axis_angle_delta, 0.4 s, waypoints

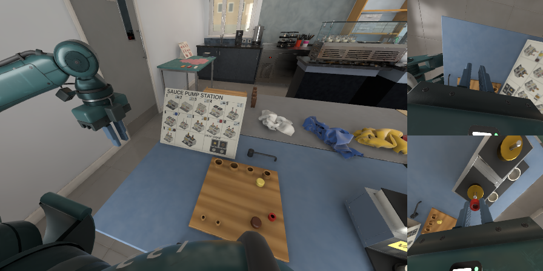R 427 -471 262, 1 -1 -100, -67 -74 0, 20. L 327 352 260, 0 0 -100, 100 -4 0, 17. Base. Camera 111 26 519, 74 24 -63, 30 -95 0

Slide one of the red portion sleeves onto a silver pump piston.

right position: 0.0 0.2 -2.0; gripper: 0.0
base: 0.0 0.0 0.0
